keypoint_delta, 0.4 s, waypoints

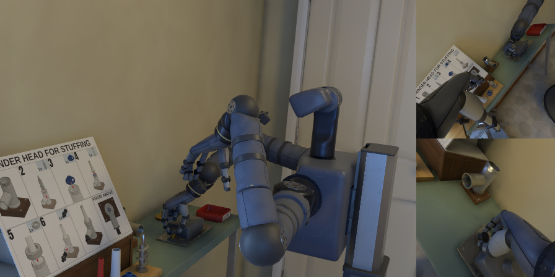R -70 624 1640, 1 100 0, -100 1 3, 10, tips 16 30 124, 15 65 125, 7 43 68, -10 40 61, -21 40 55. L 28 352 1277, 0 100 0, 71 0 -70, 96, tips 15 12 123, 21 -106 124, 4 -106 125, -13 -107 122, -28 -104 102. Base. Camera 669, 1 19 98, 100 -7 0

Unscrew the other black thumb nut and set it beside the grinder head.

R501500501486500508508499492t500500500i500500500m500500499r500500499l500500500 L500500500500500500500500500 B500500500
